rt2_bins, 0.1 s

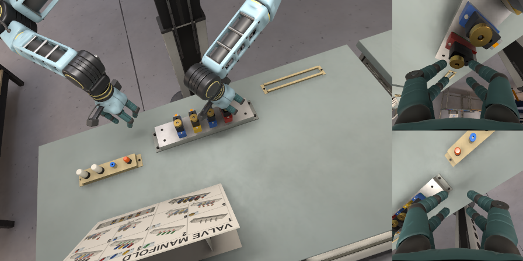R 413 -300 170, 0 0 -100, -61 -79 0, 33, tips 18 -24 131, 19 25 131, -19 25 131, -19 -24 131. L 447 27 124, -22 37 -90, -86 -51 0, 38, tips 18 27 131, 19 -27 132, -19 -25 131, -19 25 131. Base. Camera 834 -110 763, -45 1 -89, 29 95 -14

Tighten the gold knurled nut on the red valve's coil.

0 128 128 128 128 128 128 180 128 128 128 128 128 128 128 128 128 128 128 128 127 126 127 128 128 170 172 128 128 128 128 128 128 128 128 128 128 129 128 128 128 128
